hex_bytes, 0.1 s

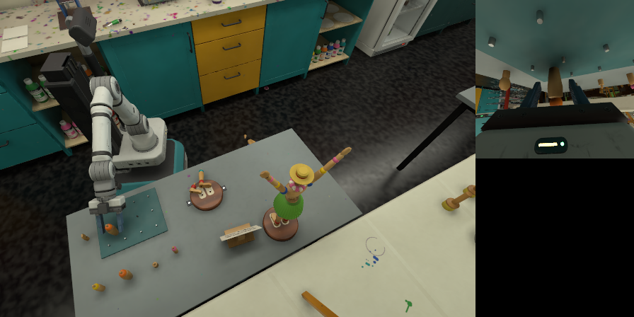R -463 894 299, 8 68 -73, 99 0 11, 56. Base. Camera 1662, 1 82 57, 100 -1 0

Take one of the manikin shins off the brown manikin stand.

8008008008008008007E5800800800
